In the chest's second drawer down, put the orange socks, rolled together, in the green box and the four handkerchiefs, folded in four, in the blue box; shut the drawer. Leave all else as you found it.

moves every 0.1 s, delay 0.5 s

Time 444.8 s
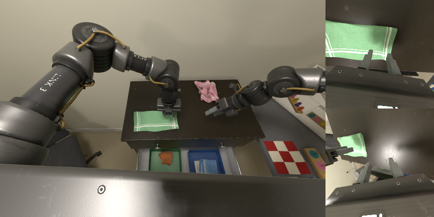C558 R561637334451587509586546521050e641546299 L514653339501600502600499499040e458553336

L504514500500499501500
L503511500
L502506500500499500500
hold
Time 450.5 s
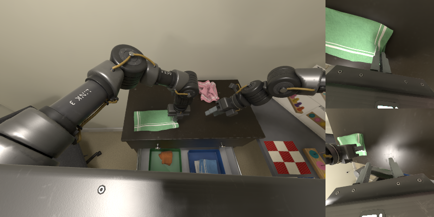C558 R562637334451587509586546521050e641546299 L519662339491600500599509509018e474562330

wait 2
L499501500
L498502500
L497502500
L497502500
L497502500499500499500
L498502500
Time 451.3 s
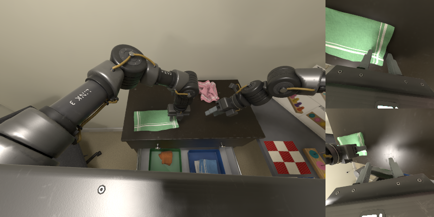C558 R562637334451587509586546521050e641546299 L519663339491600500599509509042e474562330

hold
hold
L500500499
hold
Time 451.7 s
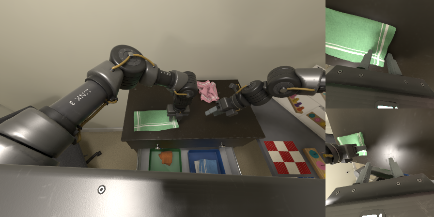C558 R562637334451587509586546521050e641546299 L518663339491600499599509509042e473563330

hold
L500501500
L500502500
L500503500
L500503500
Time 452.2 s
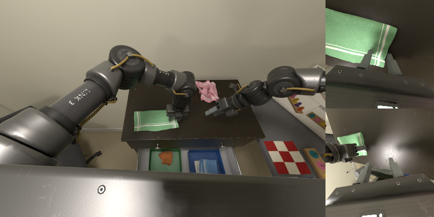C558 R562637334451587509586546521050e641546299 L518664339492600499599508509042e472563330

L500503500
hold
L499501500
hold
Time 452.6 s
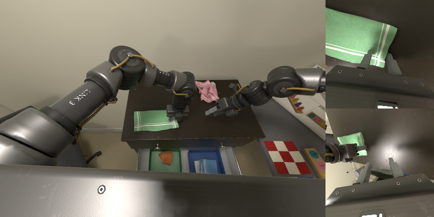C558 R562637334451587509586546521050e641546299 L518664339492600499599508509042e473563330

L499502500500500500460
L499501500500500500460
L499501500500500501462
hold
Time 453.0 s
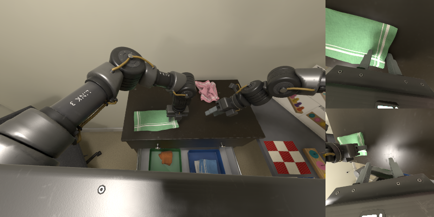C558 R562637334451587509586546521050e641546299 L518665340492600499599508509042e473564330

hold
L499502499
hold
hold
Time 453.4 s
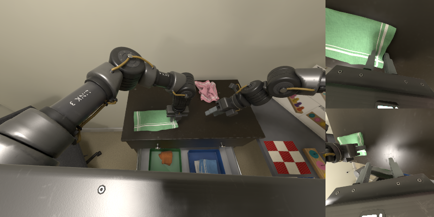C558 R562637334451587509586546521050e641546299 L518665339492600499599508509006e473564330

L498498500
L496495499500500499500
L495492499500500498500
L495490499500500498500
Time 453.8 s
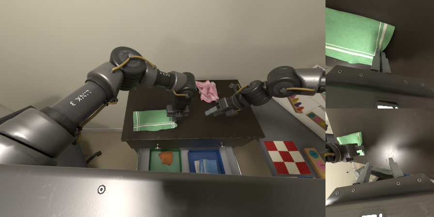C558 R562637334451587509586546521050e641546299 L518665340491600499599509509003e473564330

L495487501500500498500
L495486500
L495488500500499499500
L496490499
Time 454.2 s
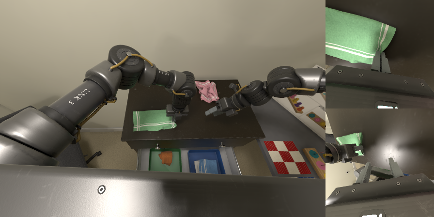C558 R562637334451587509586546521050e641546299 L517662339493600499599507509002e471562331

hold
hold
hold
L496495499
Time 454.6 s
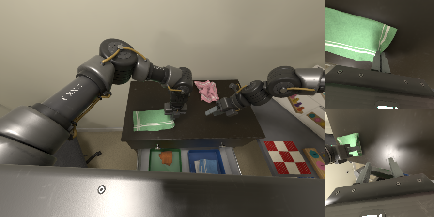C558 R562637334451587509586546521050e641546298 L515658339494600499599506509002e466559333

L492489499
L488484498
L485482498
L482481498
L481481498
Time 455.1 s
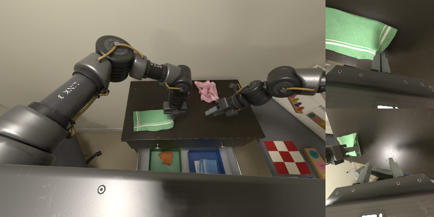C558 R562637334451587509586546521050e641546298 L514656339495600499599505510002e465557333

L481482498499500499500
L479484497499500498500
L476485498500499497500
L474485498501499495500
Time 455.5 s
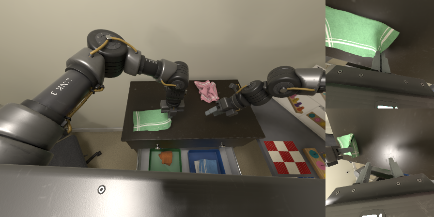C558 R562637334451587509586546521050e641546299 L509649338495600500599505510002e458552336

L473486498501499494500
L472489497500499493500e455492500
L472494497500499493500
L472498497500499492500
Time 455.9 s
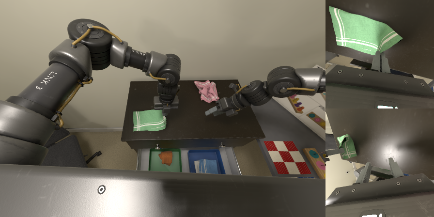C558 R561637334451587509586546521050e641546299 L500643337497600499599503510002e447548337

R500500500 L473503498501500490500
L473505498501499489500
L473508498501499488500
L474509498501499487500
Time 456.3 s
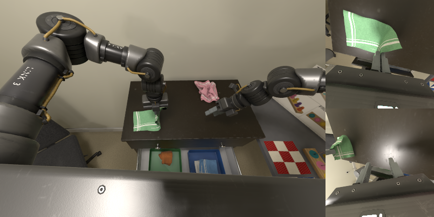C558 R562637334451587509586546521050e641546299 L490638336506600501599494512002e430545338

L476512497502499487500
L479514497502499488500
L480518498502499488500
L481521499501500487500
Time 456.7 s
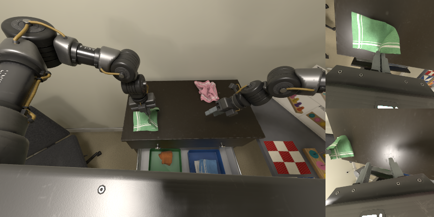C558 R562637334451587509586546521050e641546299 L480639335518598502597481512002e408549333

L483523498501500488500
L485522498501499489500
L489519499502499491500e479516479
L492515499501500493500
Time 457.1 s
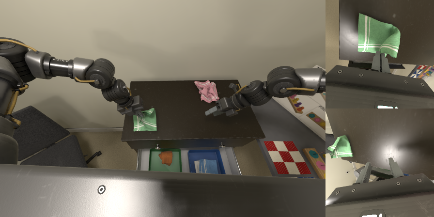C558 R562637334451587509586546521050e641546299 L471644335535594505593465513002e388559323

L495513499501500495500
L495512499501500496500
L495511500501500496500
L495510500500500496500
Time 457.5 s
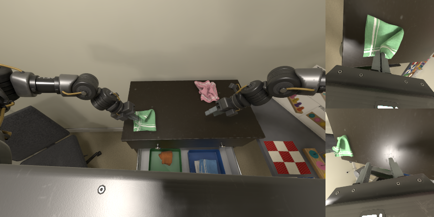C558 R562637334451587509586546521050e641546299 L464654334550586507585449513002e376568312

L496508500500500497500
L498506499500500497500
hold
L500502500
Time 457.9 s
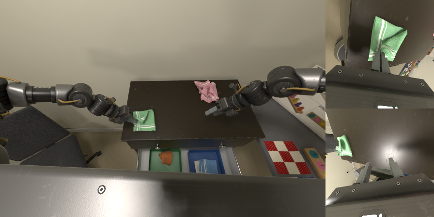C558 R561637334451587509586546521050e641546299 L462658333555583508583445512002e372571308

hold
hold
hold
R490501500499502501493
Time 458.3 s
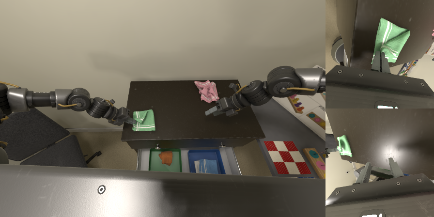C558 R562637334451587509586546521050e641546299 L461662333558581508580441512002e371573306

R479503500498505501487
R467505501497508502500
R461506501497510502481
R455507501497511503500
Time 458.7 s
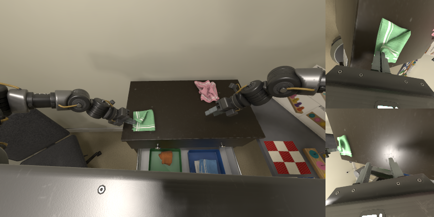C558 R561637334451587509586546520050e641546299 L461662334559581508580441512002e371574306

R451508501497513503494e468511530
R448508501496514504500
R445508501496514504494
R445508501496513503500
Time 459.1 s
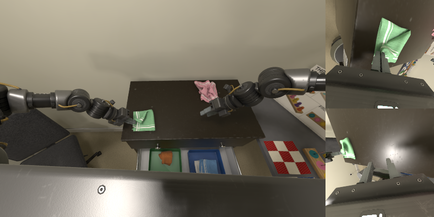C558 R551639335450586511587549511031e635549305 L461662334559581508580441512002e371574306

R445509501496513503493
R447510501497513503500e450515524
R449510501497512503496
R452510502497510503500
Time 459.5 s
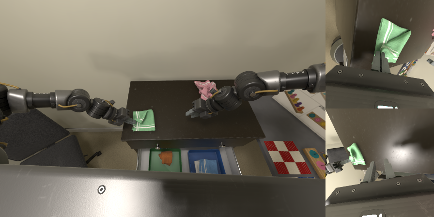C558 R530642335449585515585553492019e621554317 L461662334559581508580441512002e371573306

R457510501498508502495
R464509501499505501500
R469510500499503501500
R475511502
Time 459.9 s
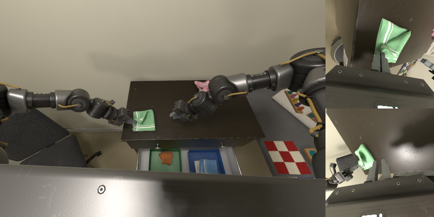C558 R509646335449584520580555475005e601561327 L461662334559581508580441512002e371574306

R479512502
R482513503
R484514502e481510500
R485513503e483508500
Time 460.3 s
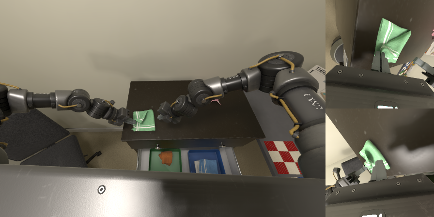C558 R492651335449583522576556467000e587567330 L461662334559581508580441512002e371574306

R486512504
R487510503
R487508503
R487504504
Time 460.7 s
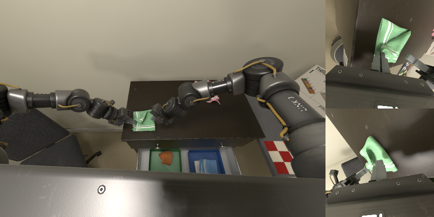C558 R485656336449583522576556467000e578572330 L461662334559581508580441512002e371574306

R487502504
R487501503
R488501503
R489501504
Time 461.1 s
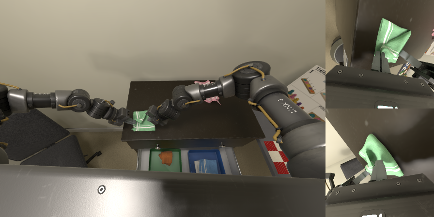C558 R480660338449583522576556467000e573575330 L461662334559581508580441512002e371574306

R489500505
R490500505
R489499505
R490499506
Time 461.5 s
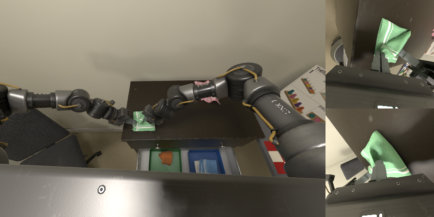C558 R475661339449583522576556467000e568576330 L461662334559581508580441512002e371574306

R490498507
R492498508
R492498509
R492498510
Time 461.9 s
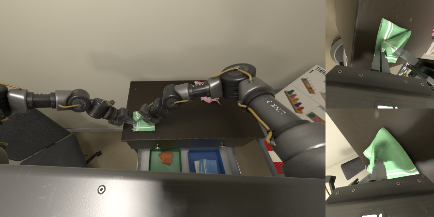C558 R470661341449583522576556467000e564577330 L461662334559581508580441512002e371574306

R492498509
R493499509
R493499509
R492499508e489496500
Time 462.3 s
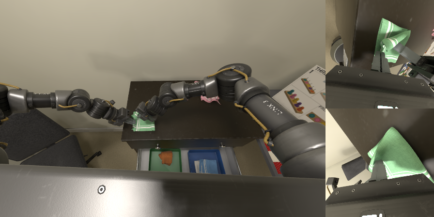C558 R467660344449583522576556467000e560576330 L461662334559581508580441512002e371574306

R492499509
R493499509
R494500507
R495500506
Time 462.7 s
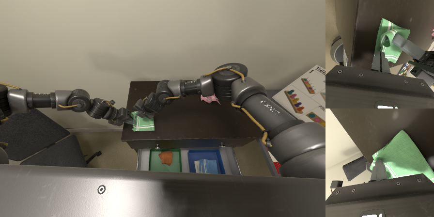C558 R463660348449583522576556467000e556576329 L461662334559581508580441512002e371574306

R496500505
hold
R499500501
hold
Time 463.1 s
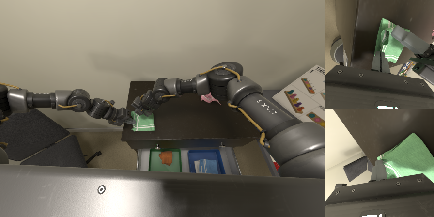C558 R461660351449583522576556467000e553575329 L461662334559581508580441512002e371574306

hold
hold
L500500500500500500510
hold
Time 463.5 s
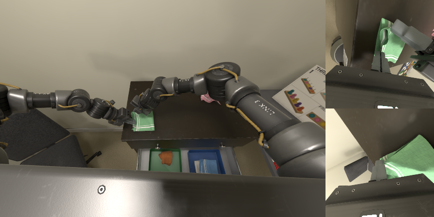C558 R459660353449583522576556467000e551575329 L461662334559581508580441512002e371574306

hold
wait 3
L499497499
R500500501 L496495499
L494493499
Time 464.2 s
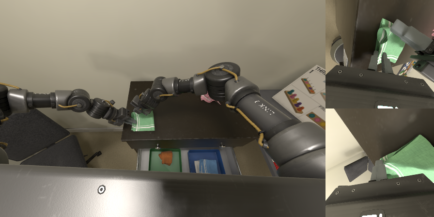C558 R459660353449583522576556467000e551575329 L461662334559581508580441512012e371574306

R499500500 L493492499
R499500500 L492491499
R499499500 L491490499
L490490499
R500499500 L490490500500500500503
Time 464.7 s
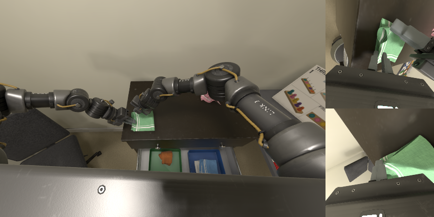C558 R459660353449583522576556467000e551575329 L459660333559581508580441512012e370573305

R500498500 L489489501500501500500
R501496500 L488488503500503499506
R501493499 L487487505501505499500
R502491499 L486486506500506498500
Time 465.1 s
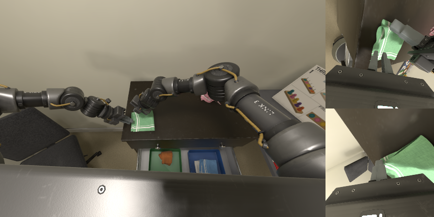C558 R459660353449583522576556467000e551575329 L456657333559581508580441512012e367570303

R502489499 L486485507500508498500
R503489499 L486486507500508498505
R503489498 L486486508500509498500
R504490498 L486486508500509498500
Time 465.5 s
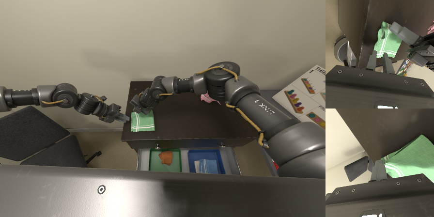C558 R459658353449583522576556467000e551574329 L451652334560580506580440509018e364566300

R504491497 L488487507500508498500
R505493498500500500510 L489489506501507498503
R505495496500499499507 L490490505500506499500
R506497496500498498513 L491491505500506500500
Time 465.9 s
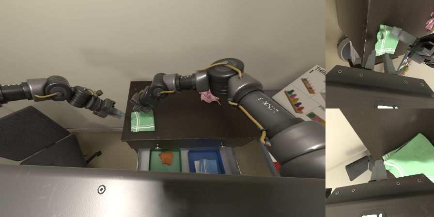C558 R460654352449583522576556467000e553571330 L445646337562578500578438500023e362562299

R509498494500496496500 L493492504500505500500
R513499492499493494516 L493493504500505500500
R516499490499490492500 L493493504500505500500
R518500488498487489507 L493492504500505500500
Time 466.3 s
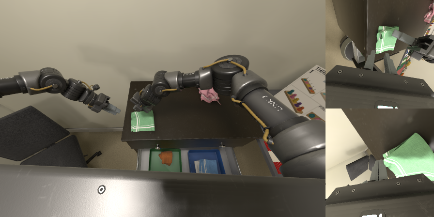C558 R462651351449583522577555467004e555569331 L440641340564577493576436491026e361559299

R520501487498485487500 L494493503500504500500
R521500487498484486508 L494493504500504500500
R522500487498484486500e490478500 L494494504500504500500
R522500487498484487507e488478500 L495495503500504500500
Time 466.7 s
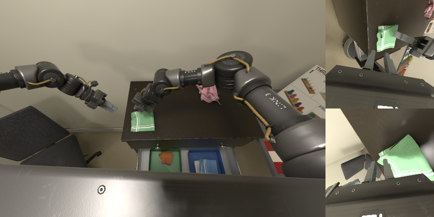C558 R466651349453587517583550474020e556565332 L437639341563577489575436486026e362556301

R521500489498485487500e487482499 L496496503500503500500e503493505
R519501489498486488508e485487499 L497496502500503500500
R516499491498488490500 L497495503500503500500
R513500493499491492500 L497497501
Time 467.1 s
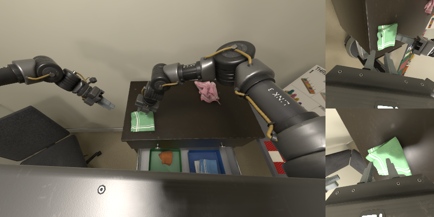C558 R476651343469595506595531494041e553559332 L435636343563577485574436481026e363555302

R507500495499495495500 L498498501
R503500498500498498500
hold
hold
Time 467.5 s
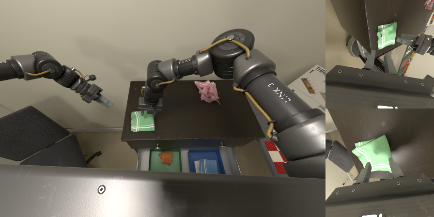C558 R483651339483599499598517511050e548552332 L433634344562577482573436478026e364552304

hold
L501500500500501500500
R500502500
R500505500
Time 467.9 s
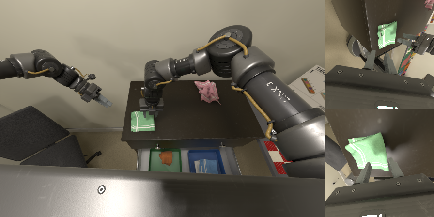C558 R484651338486599498598514514050e546550331 L433634344562577482573436478026e365551304

R500508500500500499500
R499510499500501499500
R499513499500501499500
R500515499500501499500
R500514500
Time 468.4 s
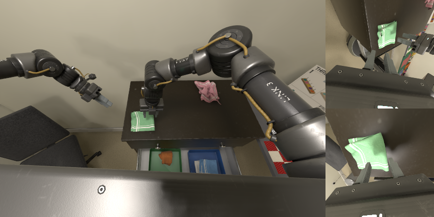C558 R484652338486599498598514514050e546551331 L433634344562577482573436478026e365551304

R500513500500500499500
R499512500500500499500
R499511499
R500507500500501499500
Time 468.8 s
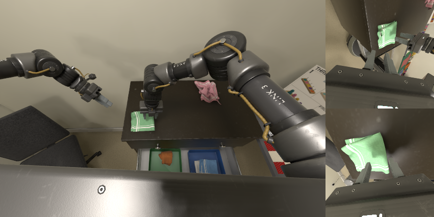C558 R484656338488599498598512513050e544555331 L433634344562577482573436478026e365551304

hold
hold
hold
R500501500
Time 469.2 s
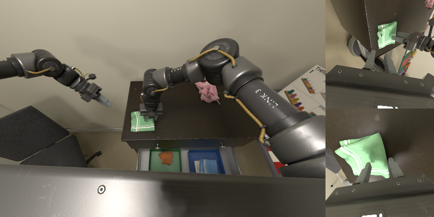C558 R483661338489599498599511513050e542558330 L433634344562577482573436478026e365551304

R500504500
R500506499
R500506500
R500505500
hold
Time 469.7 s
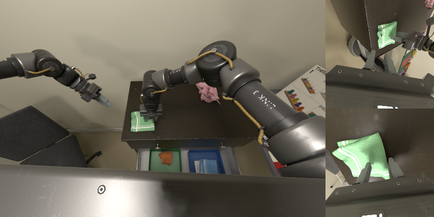C558 R483662338490599498599511512050e541559330 L433634344562577482573436478026e365551304

R500502499
hold
R500501499500500500460
R500501499500500500460
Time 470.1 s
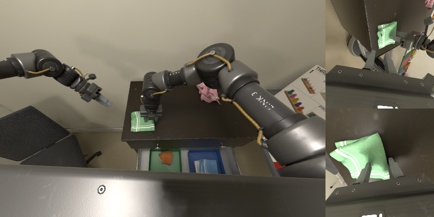C558 R483665338490599498599510512050e541561329 L433634344562577482573436478026e365551304

R500501499500500500460
R500501499500500500460
R499501500500500501490
R500500500500500500490
R500501500500500500495
